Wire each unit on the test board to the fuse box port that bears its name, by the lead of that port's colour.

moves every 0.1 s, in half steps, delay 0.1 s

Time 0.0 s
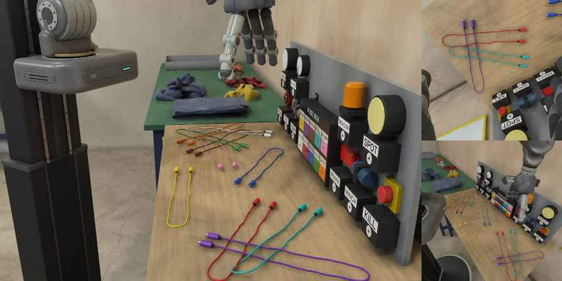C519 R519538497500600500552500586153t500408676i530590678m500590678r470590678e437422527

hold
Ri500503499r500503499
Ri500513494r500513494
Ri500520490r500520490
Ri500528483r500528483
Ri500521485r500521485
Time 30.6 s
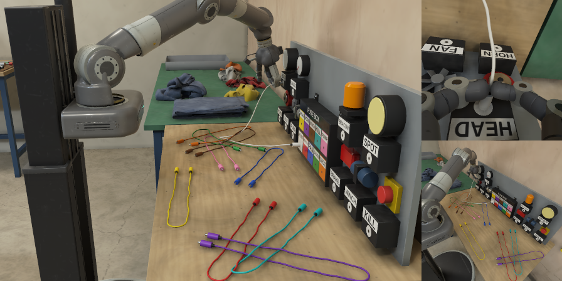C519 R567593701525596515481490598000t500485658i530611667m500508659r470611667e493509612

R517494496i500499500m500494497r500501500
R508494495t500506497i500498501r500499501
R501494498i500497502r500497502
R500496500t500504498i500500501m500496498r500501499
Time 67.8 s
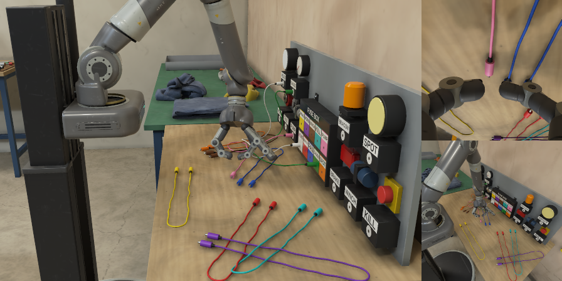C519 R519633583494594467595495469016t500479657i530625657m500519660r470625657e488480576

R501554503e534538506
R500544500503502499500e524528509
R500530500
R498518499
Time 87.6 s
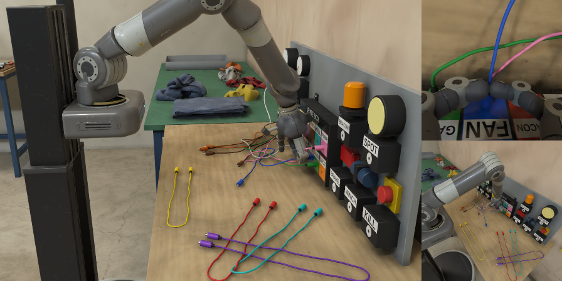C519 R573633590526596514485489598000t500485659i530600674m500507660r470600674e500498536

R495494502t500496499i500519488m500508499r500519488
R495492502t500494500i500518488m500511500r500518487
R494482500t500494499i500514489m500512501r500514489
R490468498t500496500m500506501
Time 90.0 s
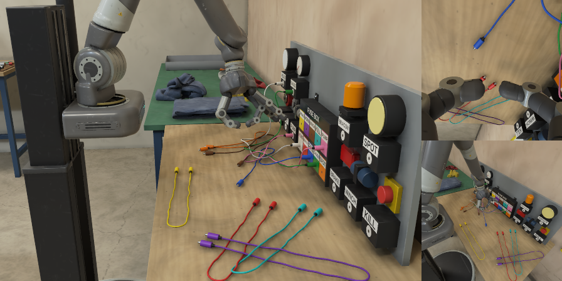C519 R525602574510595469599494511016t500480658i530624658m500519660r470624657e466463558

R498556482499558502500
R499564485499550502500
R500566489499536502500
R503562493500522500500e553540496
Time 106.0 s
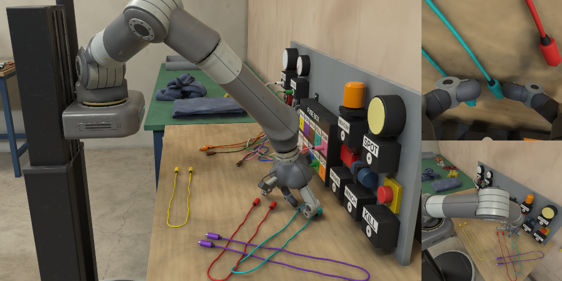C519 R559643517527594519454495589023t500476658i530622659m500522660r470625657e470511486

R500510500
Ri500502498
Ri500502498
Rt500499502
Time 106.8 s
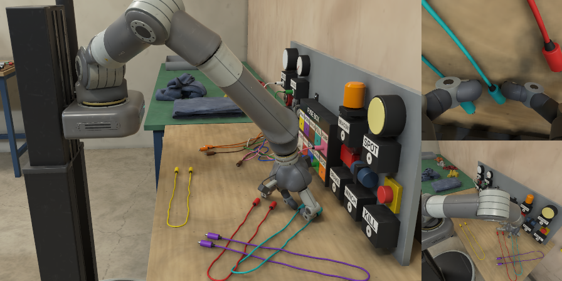C519 R560643517527594519454495589018t500478657i530623658m500519660r470625657e471511486

Rt500503501m500495500
Rt500503501m500495500
Rt500503501m500495500
R499506502t500503501m500495500
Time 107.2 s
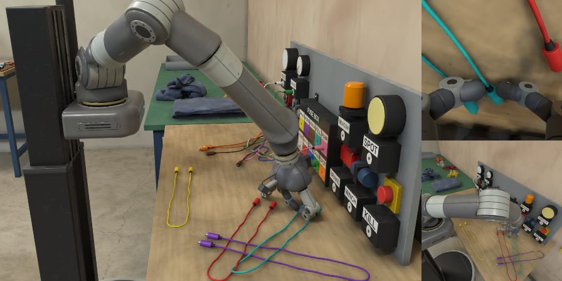C519 R560643517527594519454495589010t500481657i530623658m500513660r470625657e471511486

Rt500504501m500495500
Rm500495500
Rt500503499i500500499m500494497r500498502
Rt500506497i500497503m500489493r500493506
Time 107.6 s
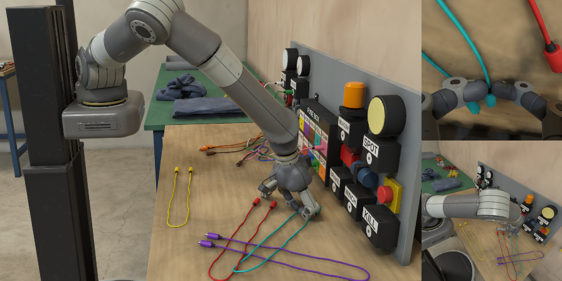C519 R560643517527594519454495589002t500484657i530623658m500509660r470624657e471511486

Rt500505498i500494505m500492495
Ri500494505r500493506
R500496500t500505498i500493506m500491495r500493505
R500488500t500506498i500492506
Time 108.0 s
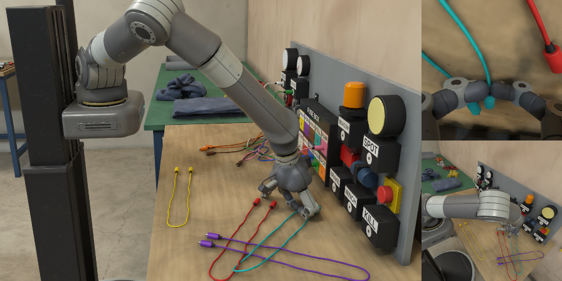C519 R559643517526594520454494589000t500485657i530622660m500508659r470617663e471511485

R501476498499500497500i500493506m500489494
R500468500t500507497i500494504r500494504
R499478502t500505498i500492505m500491496r500492505
Rt500504498i500492505m500493496r500492505
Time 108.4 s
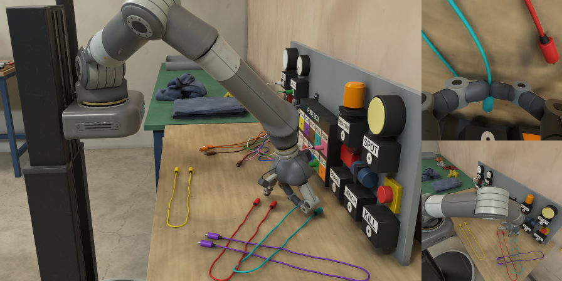C519 R560638517527594519454495589000t500485657i530611668m500507660r470608669e469508486

R500500500i500492505r500492504
Rt500505498i500492505m500493496r500493504
Ri500493504r500494503
Ri500495503r500494503
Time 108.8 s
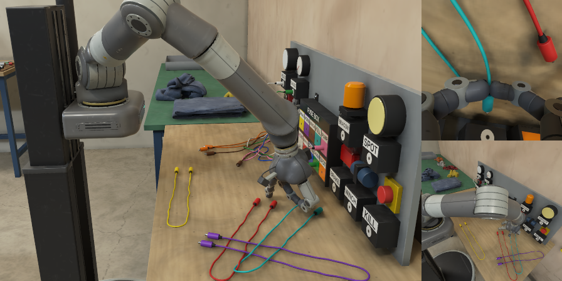C519 R559638517527594519454495589000t500485658i530603673m500507660r470600674e468508486

hold
R497490497
R492470493
R481450478500504500500
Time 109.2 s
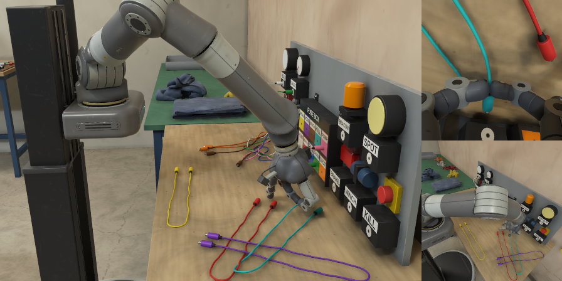C519 R559635516527594519454495589000t500485658i530599675m500507660r470596676e467506486

R466440453502508501500
R464448426503512503500m500491495r500499500e430482476
R477468404503516503500t500506496m500490494e441504469
R492494390504518501500t500507496m500488493
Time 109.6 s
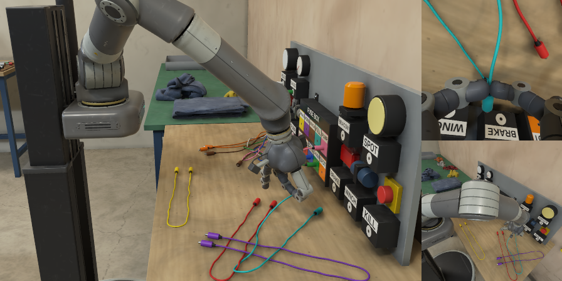C519 R552624501528594518462494592000t500485658i530599675m500507660r470595676e453501482

R502518387504520501500m500489494
R514532390503518503500t500505498i500499500m500492496r500499500
R536536400503516503500
R551534421502514501500t500506497m500491495
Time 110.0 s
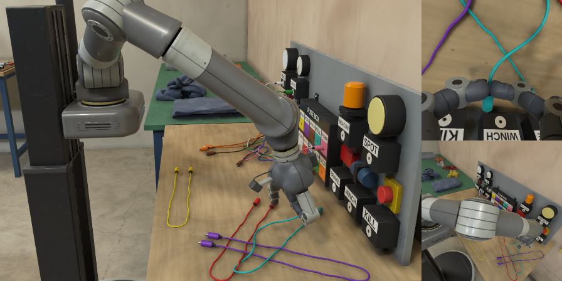C519 R556630477528594517475490596000t500485658i530598675m500507660r470594676e453513476

R556530442500512500500t500507496i500498501m500490494r500501500
R550522463t500508496m500488493
R543516482t500509495i500498501m500486492
R530510494t500510494m500485490
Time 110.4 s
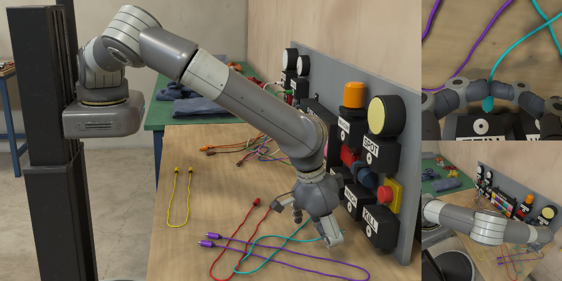C519 R567635468529594517480489597000t500486658i530596676m500507660r470595676e462523476

R515504499498502499500t500507496i500499500m500488493r500499500
Rt500506496i500498500m500490494
Rt500505497m500492495
Ri500499500
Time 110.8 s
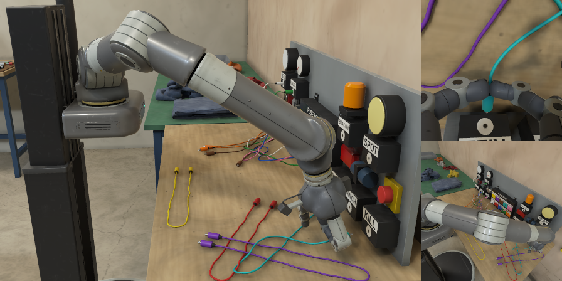C519 R569636468529594516481489598000t500486658i530594676m500507660r470594676e464524476

R504498501r500501500
R509498504500502500500
R519496507499504502500
R527496508
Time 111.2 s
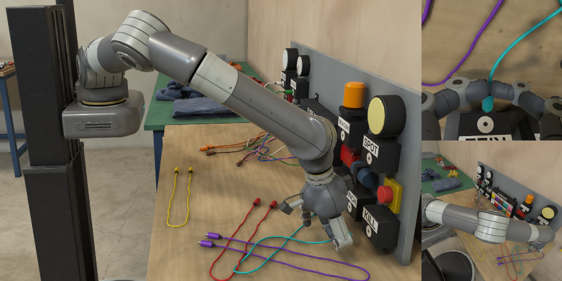C519 R571636469529595515482489598000t500486658i530594676m500507660r470595676e466524477

R529496507499502502500
R526498504499502502500
R525498503
R520498503
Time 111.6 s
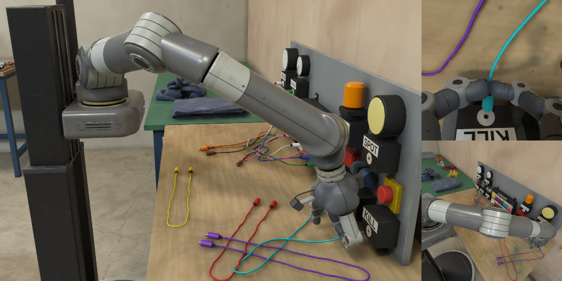C519 R577635470528595515484489598000t500486658i530594676m500507660r470595676e471526480

R516496502497500501500
R515490501499500504500
R514484503499500504500t500506497i500501500m500491495
R516484504499500504500t500507496m500489494
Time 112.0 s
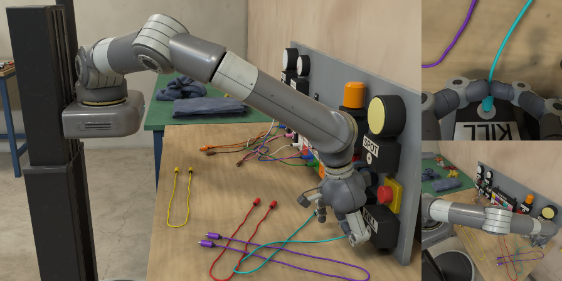C519 R579634470526596514484490598000t500486658i530594676m500507661r470595676e474526482

R519488505t500508495m500487492
R523492507t500509494m500486491
R523494507t500510494m500484490
R526494505t500511493m500483489
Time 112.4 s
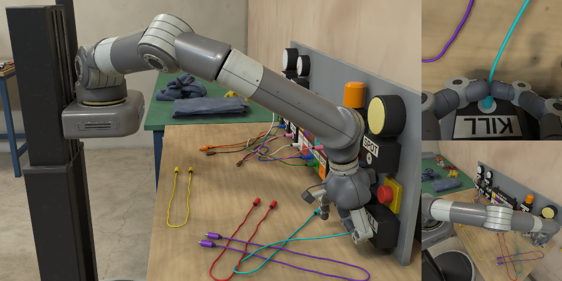C519 R580633470524596514485490598000t500486659i530595676m500507661r470595676e477526484

R528496506
R528496506
R526494505
R515494506
R507494505
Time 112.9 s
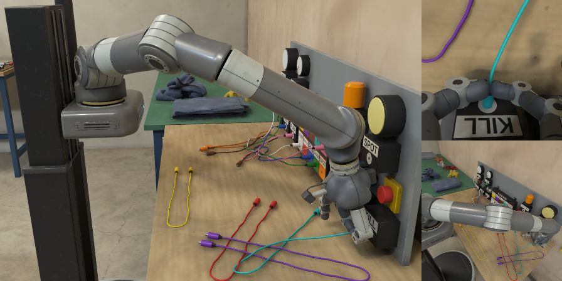C519 R581633470524596513485490598000t500486658i530595676m500508661r470595676e477526484

R499496504
R495496502
R495496502
Re494504493
